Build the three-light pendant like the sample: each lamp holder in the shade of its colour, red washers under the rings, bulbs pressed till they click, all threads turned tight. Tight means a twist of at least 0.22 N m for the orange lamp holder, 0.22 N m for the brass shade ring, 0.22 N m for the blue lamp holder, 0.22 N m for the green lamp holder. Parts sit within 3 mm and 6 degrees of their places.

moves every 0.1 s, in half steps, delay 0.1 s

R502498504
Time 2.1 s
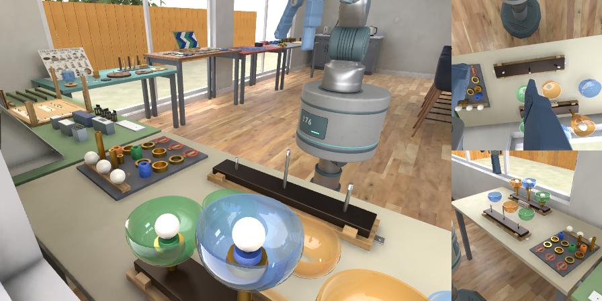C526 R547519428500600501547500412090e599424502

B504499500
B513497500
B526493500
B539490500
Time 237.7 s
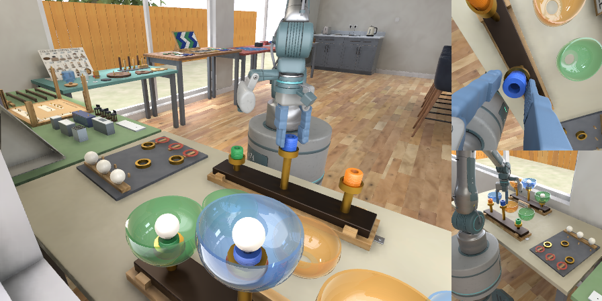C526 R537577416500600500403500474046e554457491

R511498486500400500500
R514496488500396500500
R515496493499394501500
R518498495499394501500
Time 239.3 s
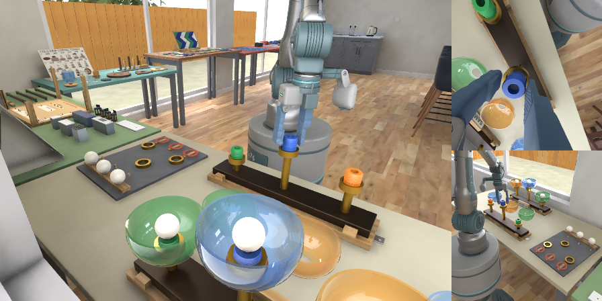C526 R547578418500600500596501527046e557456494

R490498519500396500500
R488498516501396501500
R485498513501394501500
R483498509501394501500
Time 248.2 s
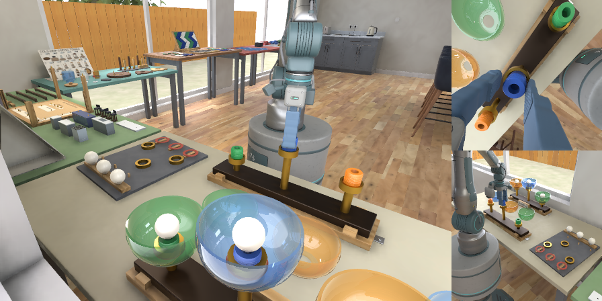C526 R543577422500600500520500598046e557456497

R484498499500406500500
R489498495499424501500
R496498496499450501500
R500498500500478500500
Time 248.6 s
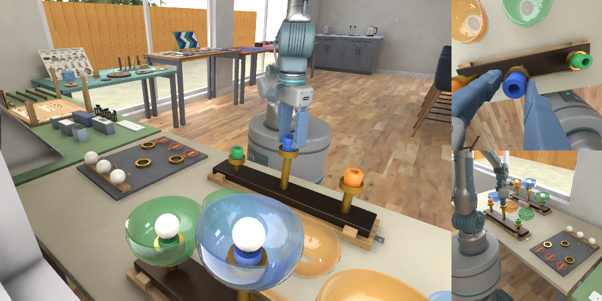C526 R539578421500600500453500588046e556456496

hold
R499496501
hold
R500498503499500501481
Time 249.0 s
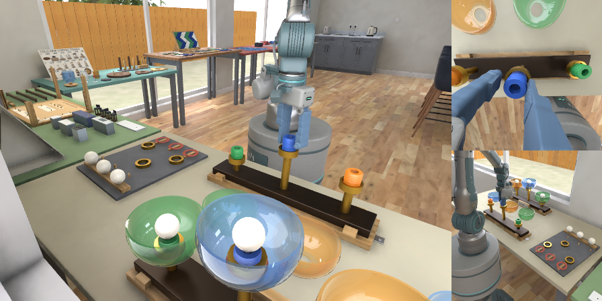C526 R539578421500600500444500583046e556456495

hold
hold
hold
hold
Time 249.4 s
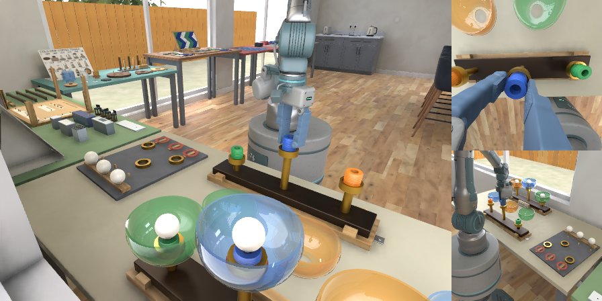C526 R539578421500600500444500583036e556456495

hold
R503496506500514500500
R506496506500538500500
R510496507500564500500
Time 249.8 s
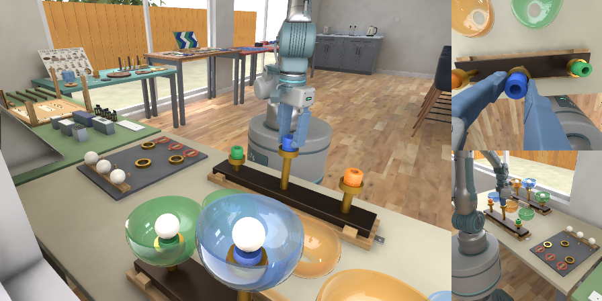C526 R539578421500600500451500587036e556456496

R513496507499586499500
R517496505499600499500
R518496501499606499500
R517496497499606499500
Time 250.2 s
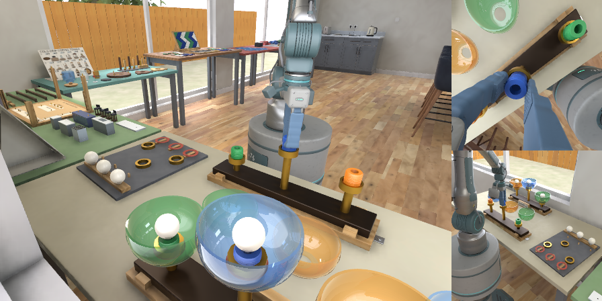C526 R542578421499600500516500599036e556456496

R515496495497604497500
R514496491497604497500
R511496488497606497500
R508496486496606499500
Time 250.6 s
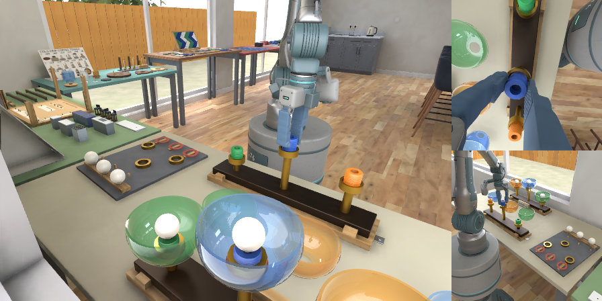C526 R545578420499600501582500558036e557456495

R505496486497606500500
R501496484496606499500
R498496484496604499500
R495496485497604500500
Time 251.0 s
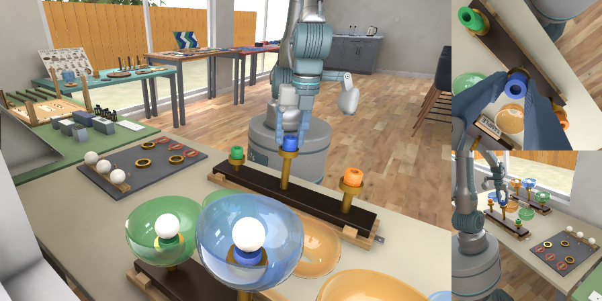C526 R546578416500600501598500481036e557456492

R491496486497604500500
R488496489497606500500
R486496492497606500500
R484496493496604502500
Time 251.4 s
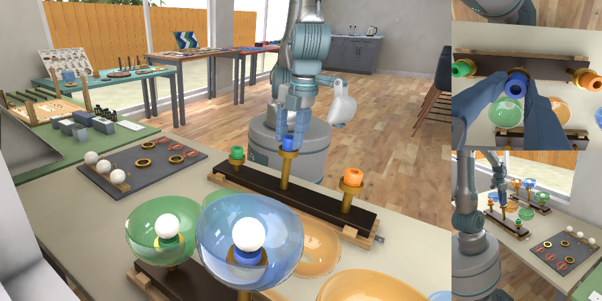C526 R544578413500600501555501416036e556457489

R483496498496604502500
R482496502497606500500
R482496505499604501500
R482496507497604503500
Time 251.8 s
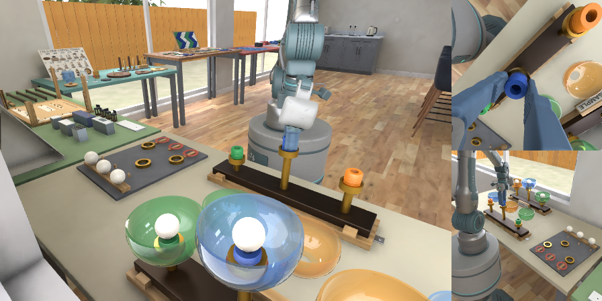C526 R541578412501600501478501402036e555458488

R483496512497604503500
R486496514499604501500
R488496516499604501500
R492496517499594501500
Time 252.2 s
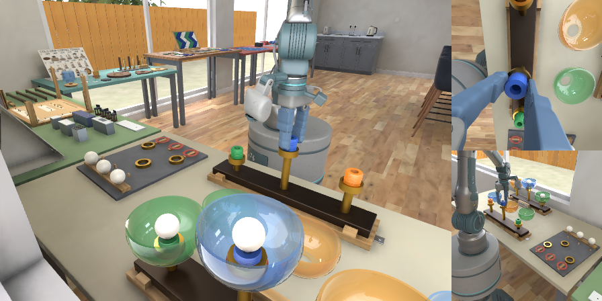C526 R538578414501600500415501447036e554457489

R495496514499576501500
R497496511500550503500
hold
R499496504500504503500
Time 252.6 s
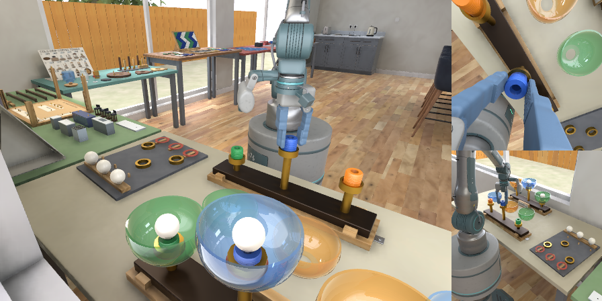C526 R537578416500600500400500493036e555457491

hold
hold
R499496504501500501510
hold
hold
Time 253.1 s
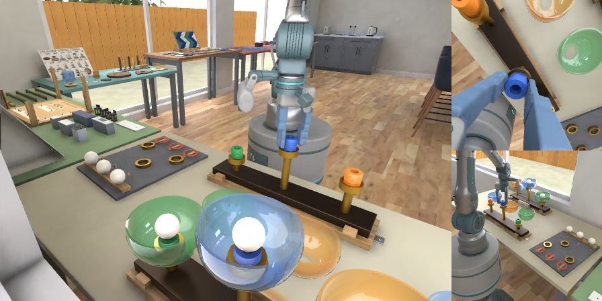C526 R537578416500600500400500494038e554457491

R502496504499498501500
R500498503
R497498503500500500500
R497498500500488500500
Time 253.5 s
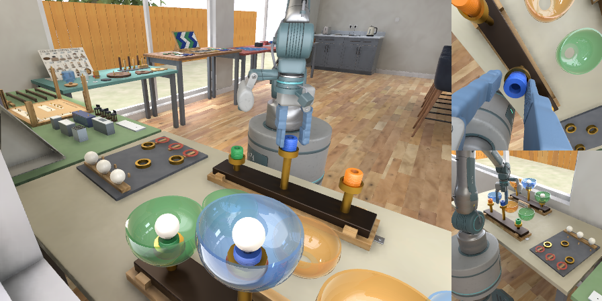C526 R537578417500600500400500493046e555457492

R501498496500464500500
R504498490500436500500
R507498487501412501500
R510498487501400501500
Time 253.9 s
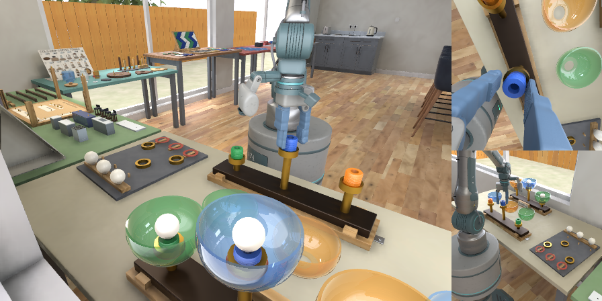C526 R537578415500600500409500460046e554457490

R513498490500396500500
R515496493499394501500
R518496495499394501500
R521498498500394500500
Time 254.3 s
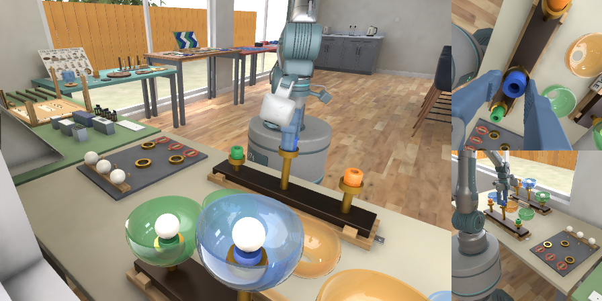C526 R540578412499600500465500406046e555458488

R521498501500396500500
R520498505500396500500
R517496511500394500500
R516496512500394500500
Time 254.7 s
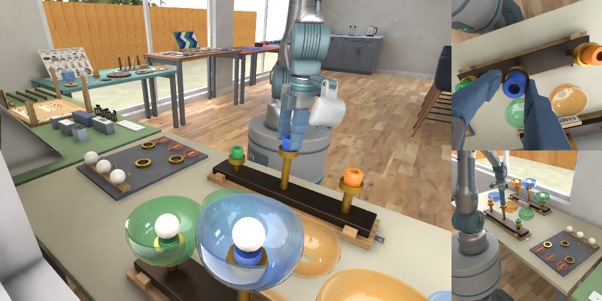C526 R544578412499600500542500409046e556457488

R514498517500396500500
R510498518500396500500
R507498518501396501500
R505498521501394501500
